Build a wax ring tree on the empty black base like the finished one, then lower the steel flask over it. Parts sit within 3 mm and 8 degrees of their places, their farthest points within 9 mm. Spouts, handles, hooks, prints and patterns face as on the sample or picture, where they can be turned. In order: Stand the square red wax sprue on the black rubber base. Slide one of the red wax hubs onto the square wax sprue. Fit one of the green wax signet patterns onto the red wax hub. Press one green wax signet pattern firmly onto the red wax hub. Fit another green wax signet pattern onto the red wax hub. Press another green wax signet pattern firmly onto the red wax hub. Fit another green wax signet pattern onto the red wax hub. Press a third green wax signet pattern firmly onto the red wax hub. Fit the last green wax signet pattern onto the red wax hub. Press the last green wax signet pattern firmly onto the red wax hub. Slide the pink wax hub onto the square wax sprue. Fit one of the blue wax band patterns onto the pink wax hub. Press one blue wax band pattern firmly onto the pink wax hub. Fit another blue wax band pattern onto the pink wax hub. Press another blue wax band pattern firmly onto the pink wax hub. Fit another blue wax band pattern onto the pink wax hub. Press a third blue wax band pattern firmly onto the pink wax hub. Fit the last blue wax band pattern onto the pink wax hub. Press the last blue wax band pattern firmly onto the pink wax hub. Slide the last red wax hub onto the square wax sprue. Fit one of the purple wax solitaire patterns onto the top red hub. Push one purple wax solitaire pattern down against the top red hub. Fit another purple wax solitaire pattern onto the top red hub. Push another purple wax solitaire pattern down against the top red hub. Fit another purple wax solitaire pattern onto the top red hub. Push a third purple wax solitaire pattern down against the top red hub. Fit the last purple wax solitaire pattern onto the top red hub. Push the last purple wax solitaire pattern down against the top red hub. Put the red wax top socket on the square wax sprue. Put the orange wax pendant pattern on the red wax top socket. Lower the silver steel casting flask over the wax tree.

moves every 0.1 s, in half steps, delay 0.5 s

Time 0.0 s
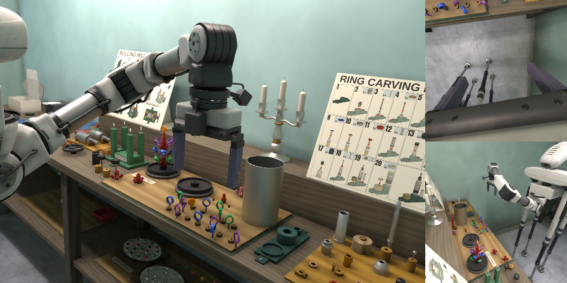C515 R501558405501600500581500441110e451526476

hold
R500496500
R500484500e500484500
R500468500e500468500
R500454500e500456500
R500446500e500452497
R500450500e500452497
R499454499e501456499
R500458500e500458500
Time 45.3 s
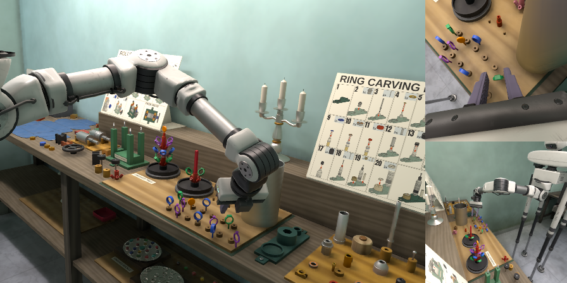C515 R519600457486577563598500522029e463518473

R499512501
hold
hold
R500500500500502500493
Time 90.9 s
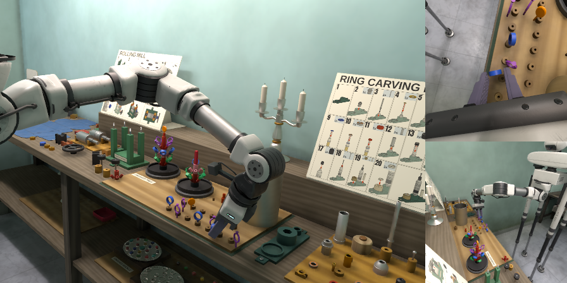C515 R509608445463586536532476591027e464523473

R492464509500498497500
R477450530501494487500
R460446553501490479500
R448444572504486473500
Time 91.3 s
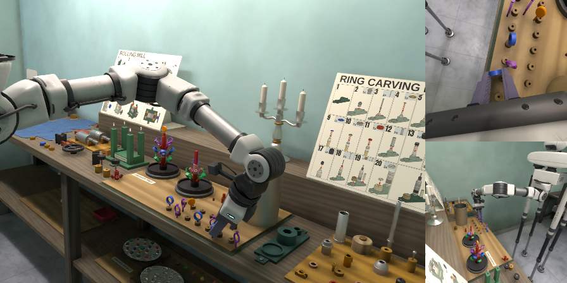C515 R509608445463586536532476591021e464523473

R445444578502484472500
R444448582501484470500e371462563
R446454586501484470500e363490563
R454466594501484470500e365500551
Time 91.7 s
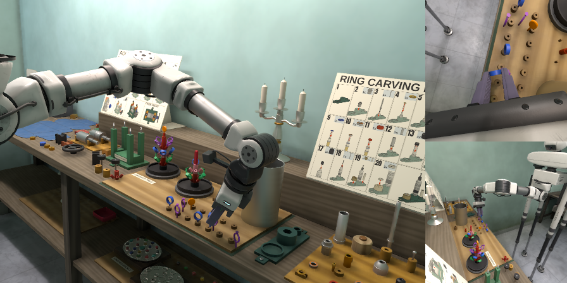C515 R506600449467588535529474592021e459518477

R464478604501484470500e370520544
R473490610498484470500e379540537
R479498612496484472500e385542528
R483502614496484472500
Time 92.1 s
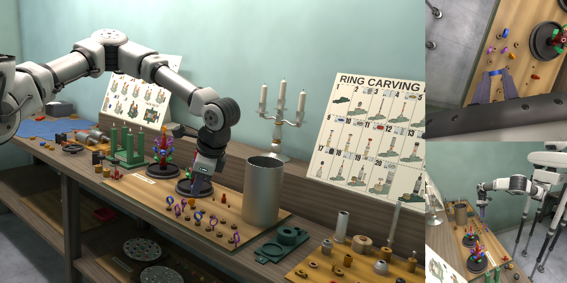C515 R495589465483593533512469594021e436507490

R484504609498486473500
R488504596497488477500
R492506578498490482500
R503512549498494487500
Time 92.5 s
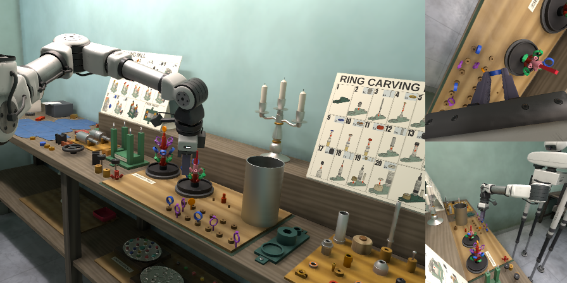C515 R488585486499595531494469595021e409511499

R509516525498496493500
R509512508
hold
hold
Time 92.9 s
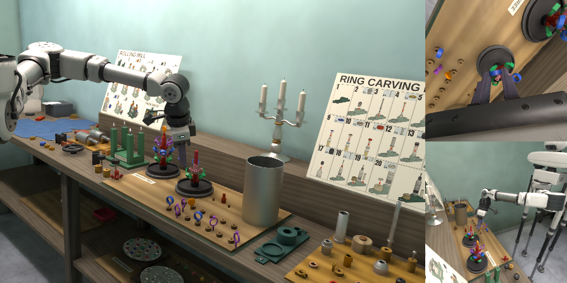C515 R486585508513595529480474594021e390517502

R500500500
hold
hold
R503502500
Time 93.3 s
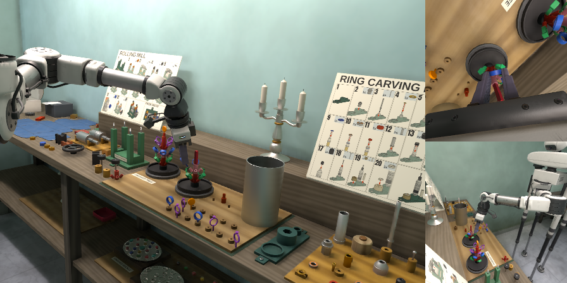C515 R487588513517594528476476594021e387521502

R504502501500502500500
R504504501
R506506500
R506506500
R506506500
R504506501
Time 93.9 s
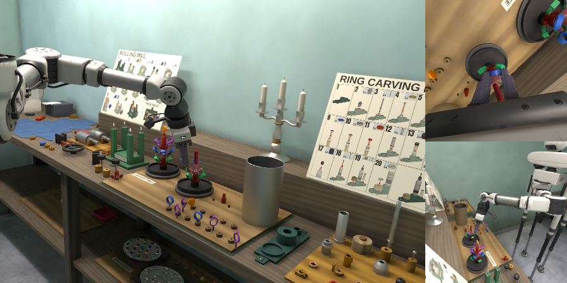C515 R487588513517594529476476594021e388521502

R504504501
hold
R501502501
hold
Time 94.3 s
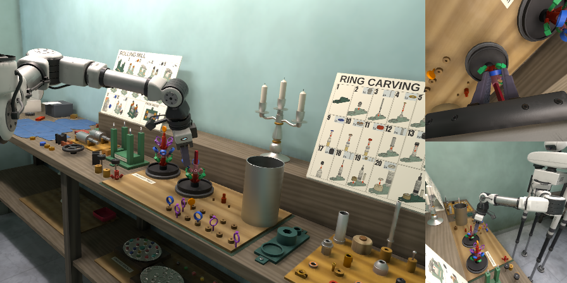C515 R488589513517594528477476594021e389522502

hold
R500500500500500500507
hold
hold
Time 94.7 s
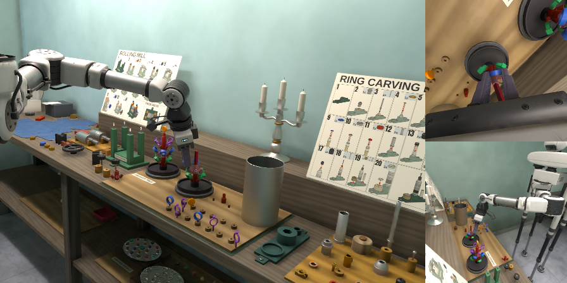C515 R489590513517594528477476594021e389522502

hold
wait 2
R499500499497502500500
R487496499486512498500
R474490498473520496500
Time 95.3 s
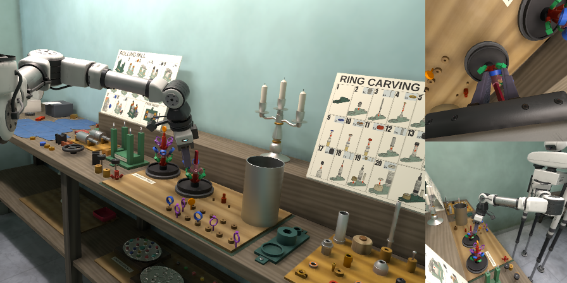C515 R489590513517594529477476594023e389522502

R469488492469524495500
R474490484472522495500
R487496476482514496500
R499500472492506500500
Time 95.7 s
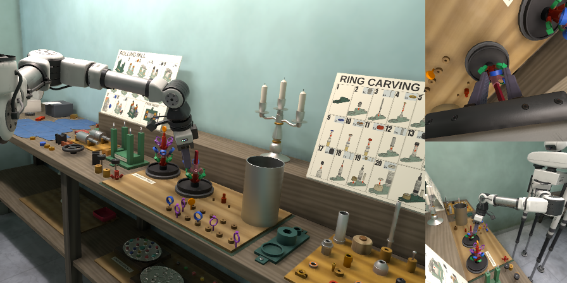C515 R489590513517595527478477595028e389522502

R512502481496502507500
R518504498495500514500
R516506504
R509510503
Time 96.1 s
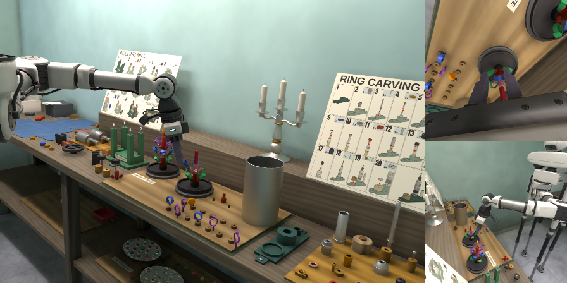C515 R483587511523597504493497600028e380527502

hold
hold
R500498500
R497492500500500503500
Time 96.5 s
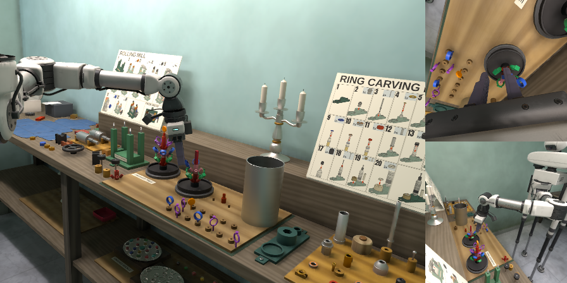C515 R485588508518598501494500600028e384527502

hold
hold
hold
R497498492496492504500
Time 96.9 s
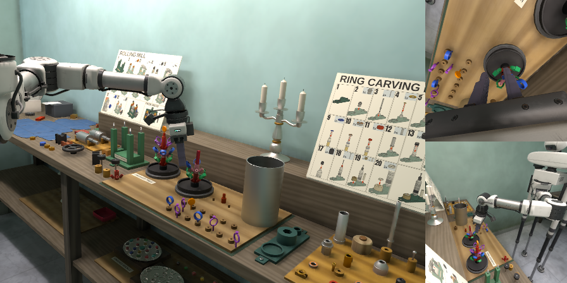C515 R486589508517599500494501600028e386527503

R495496479489482509500
R492506462482470519500
R489520451478458526500
R487528444477452530500
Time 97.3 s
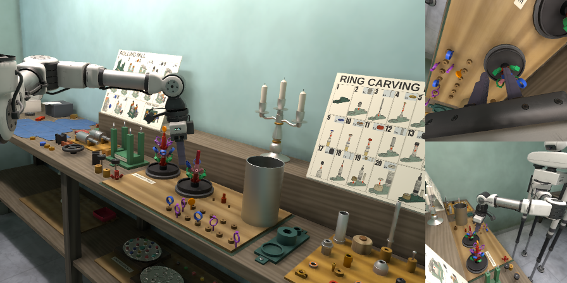C515 R485588508515599500494501600028e386526503

R487530441477450533500
R487528441480452536500
R489528442481452537500
R487528444485454539500
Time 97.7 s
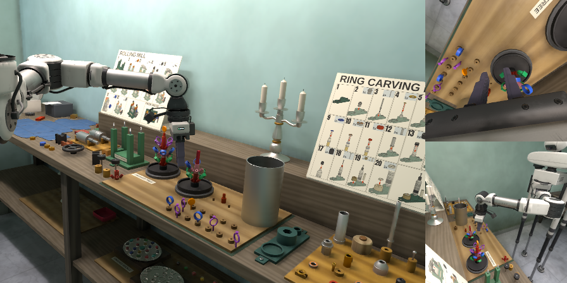C515 R484588503507600493478509597028e389525503

R487528447487458537500
R490522458491468530500
R494514472495478523500
R497506486497488511500
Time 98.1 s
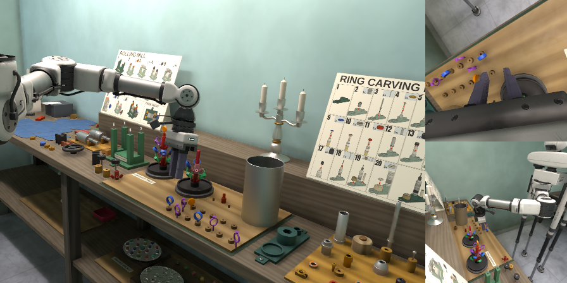C515 R481594491488597477444513582028e397526503

hold
hold
hold
R501510501
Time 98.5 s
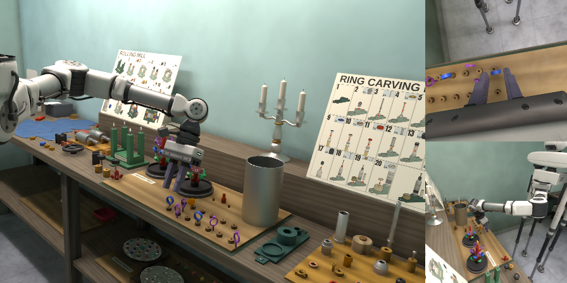C515 R479600481474589464422502562028e405529503

R500518500
R500526500
R500528500
R501526499
R500520500
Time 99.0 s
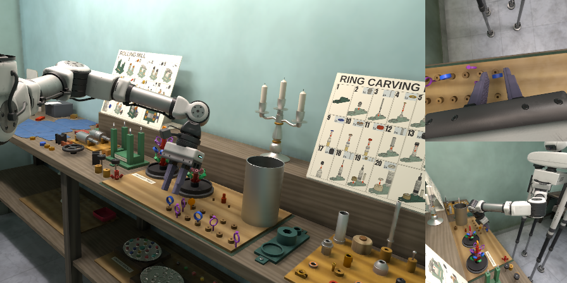C515 R479600480472588462420500560028e406529503

R500512500
R500504500
hold
R500498500500500500494
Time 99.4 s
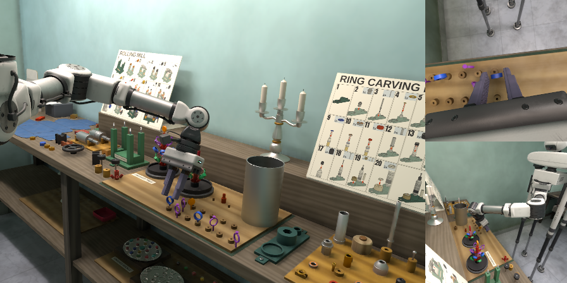C515 R479605480472588462420500560028e407531503

hold
R500500500
hold
hold
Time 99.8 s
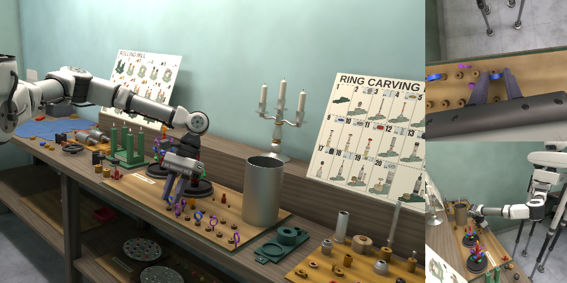C515 R479607480472588462420500560028e407533503

hold
R500486500503500500500
R499470499506496500500
R497458497518486501500
R497458500531474499500
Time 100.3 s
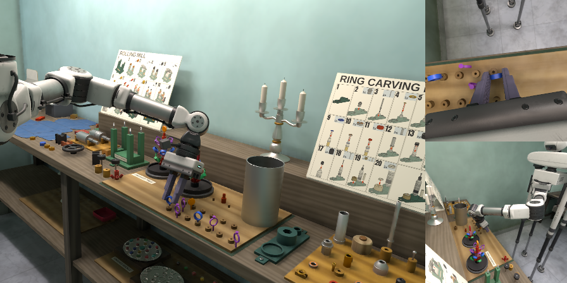C515 R479607480472588462420500560023e407533503

R510460518541468498500
R526464536542464496500e504446490
R544466550541464495500e518448487
R550468558541464492500e525452485
R554466562541464489500
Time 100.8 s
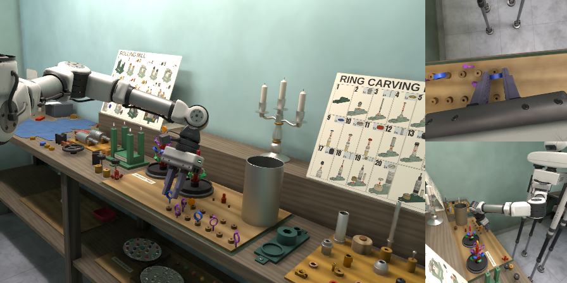C515 R478602479474590466417497556023e406528503

R554468562538464486500
R547472558532468486500e521484492
R537482549525476488500e513508501
R522498535517484491500e507516504
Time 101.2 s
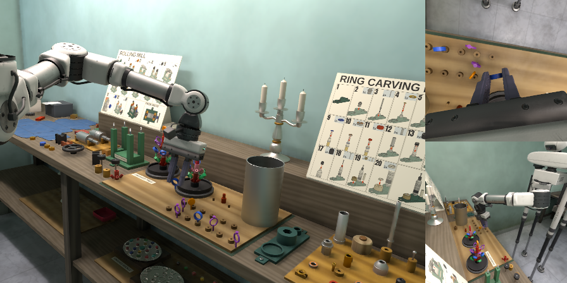C515 R483595486482598488406486532023e406516501

R509508525510492496500
R503508514
hold
hold
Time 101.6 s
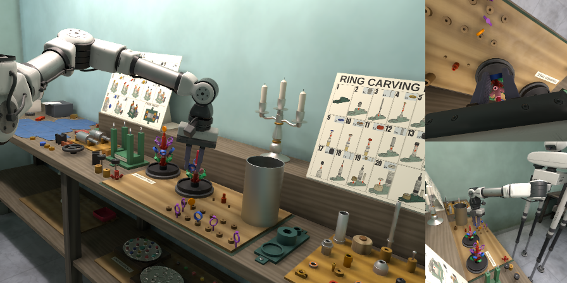C515 R494588498490599511401490504023e412508498

hold
R497504500
R497506503501502499500
R497506503
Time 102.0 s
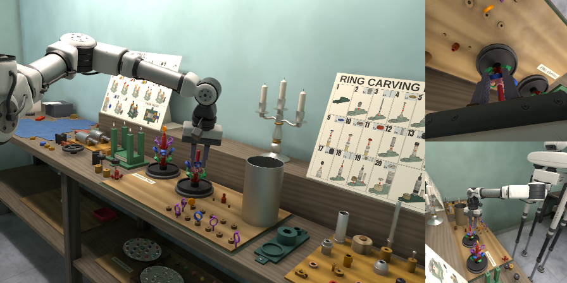C515 R497588504493598519400494495023e413511499

R499506504
R499506504
R500506506
R500506506
R500506506
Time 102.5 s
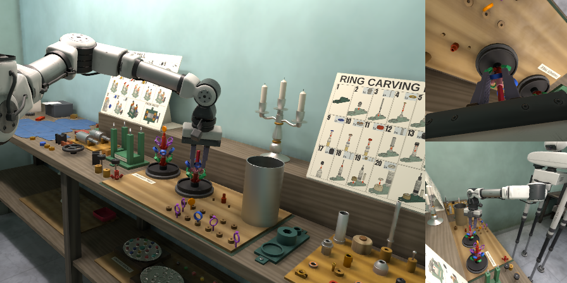C515 R497589504494598519400495496023e412511499

hold
hold
hold
R500500500500500500505
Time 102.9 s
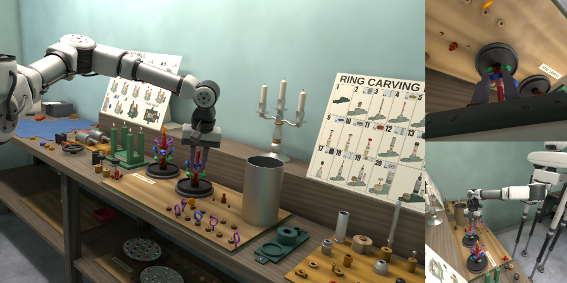C515 R497590505494598519400495496023e412512499

hold
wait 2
R500496494
R501490484503498500500
R505484477504498501500
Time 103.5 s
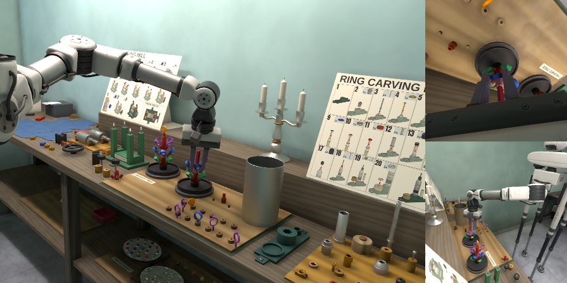C515 R497591506494598519400495496023e412512499

R512484476504498501500
R519490483
R525496494
R520502505497500497500
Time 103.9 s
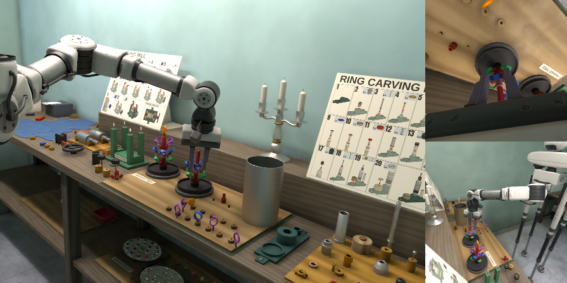C515 R497590505494598519400495496028e412512499

R506504514490500490500
R495506517488500489500
R495508511496500493500
R497510506
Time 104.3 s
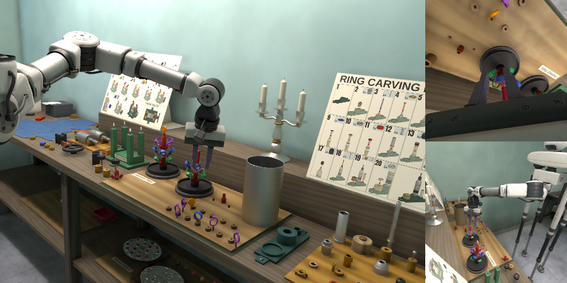C515 R499588501493597522400494495028e415510498

hold
R500500500
R500494497497500500500
R501492496
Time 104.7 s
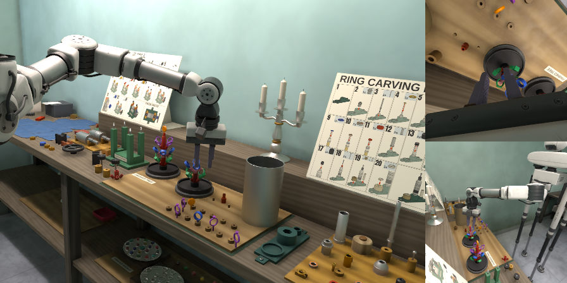C515 R501588503498599517400499495028e413512499

R500494497
hold
hold
hold
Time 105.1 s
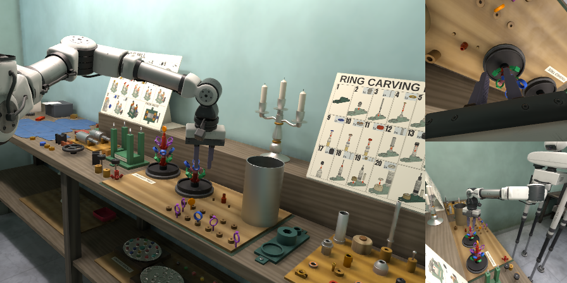C515 R500589504499599517400499495028e413512499

R500496489501504501500
R501494473503510503500
R500504448506520506500
R498518426509528508500
R496528411509532511500
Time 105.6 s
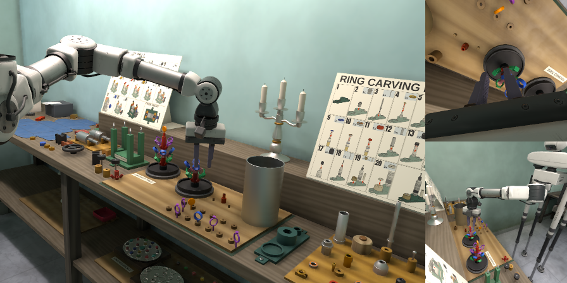C515 R500588503499599516400499495028e413512499

R496530402510534512500
R496532400510536515500
R498532401510536515500
R499528408509534514500
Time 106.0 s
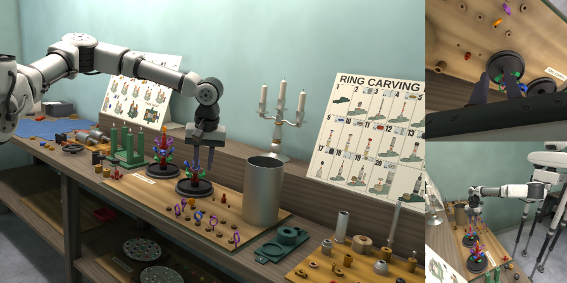C515 R500588496498598519400497505028e414510499

R498524418507530513500
R497518439506522511500
R499512463504512507500
R500506483500506503500
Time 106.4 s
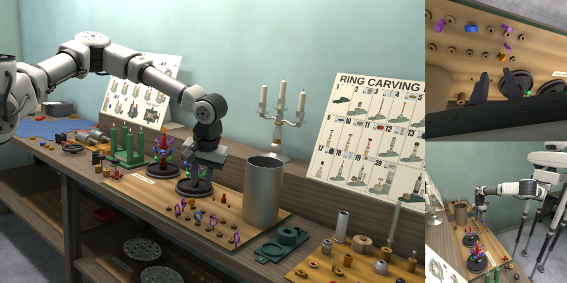C515 R499595476494596527405486529028e423509496

hold
hold
R500500500
R500502500
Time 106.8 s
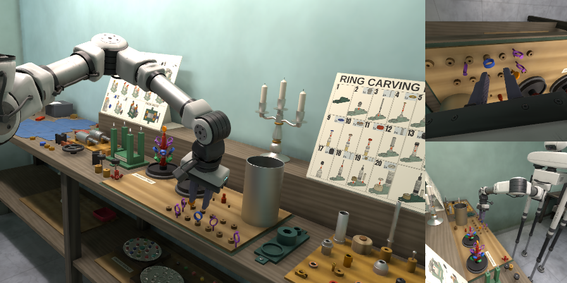C515 R499599460492594534414477545028e435510491

R500510500
R500518500
R500526500
R500528500
R500526500
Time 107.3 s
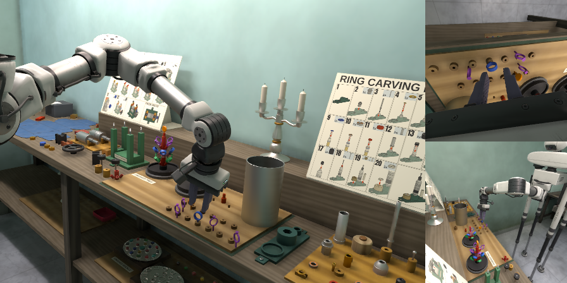C515 R499599459492594533415476547028e437510490

R500520500
hold
R500504500
hold
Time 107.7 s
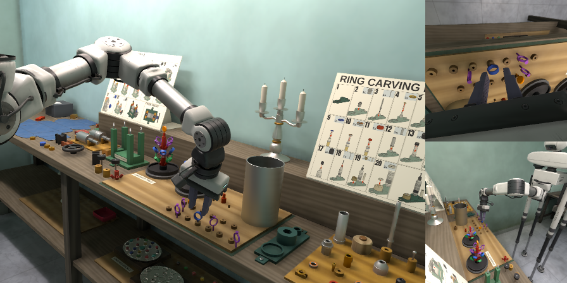C515 R499603459492594533415476547028e438512491

R500500500501500501494
hold
hold
hold
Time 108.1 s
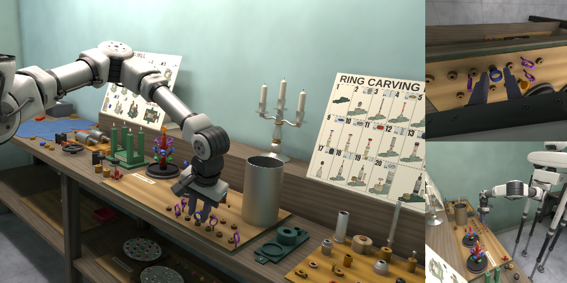C515 R499607459492594533415476547028e439514491

hold
R500500500500500500497
hold
hold
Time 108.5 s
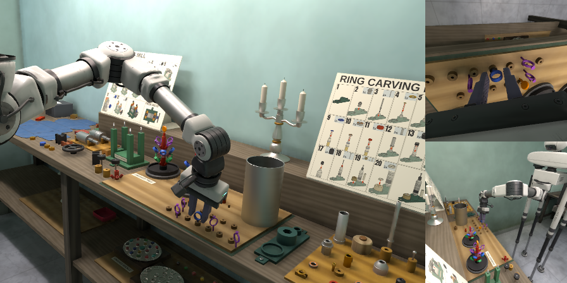C515 R499607459492594534415476547028e439514490

R500484500
R500468503
R503454514497508506500
R505448530495516511500
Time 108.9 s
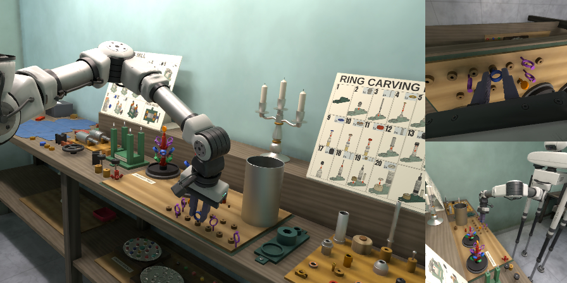C515 R499607459492594534415476546021e439514490

R507444554491528519500
R509444572488538524500
R510446582487544529500
R512448586485546530500
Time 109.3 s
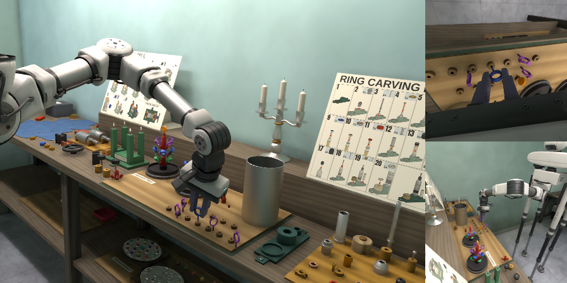C515 R499603460492594534415475547021e438513490

R512456589482548530500
R511466590480548530500
R511482590478548529500
R512498589479548527500
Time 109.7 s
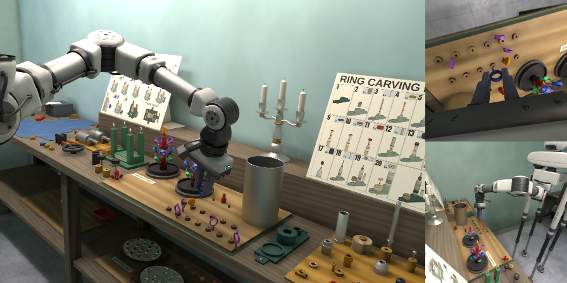C515 R501593469486594531428469563021e433508492

R512510589478548526500
R512514586477546525500
R510516576479540522500
R506516561483534517500
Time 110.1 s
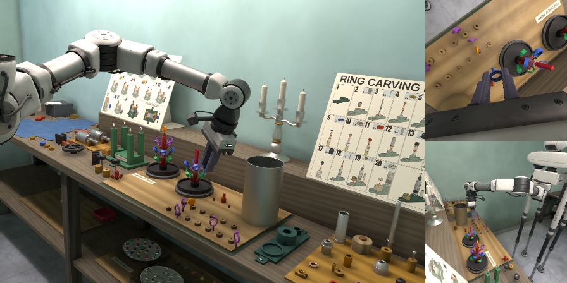C515 R503583490474593525465467588021e431508492

R497516538490522510500
R491516519496512504500
R492512506499504501500
hold
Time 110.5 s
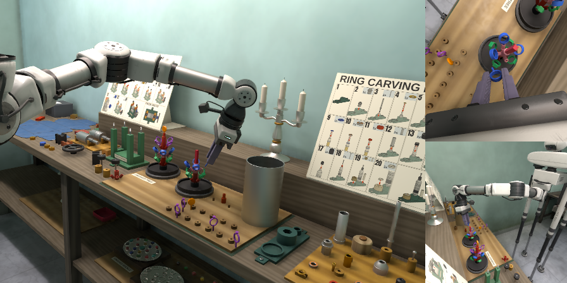C515 R506585508464591519500480598021e437515492

hold
hold
R500500500504502501500
R497502500507502504500
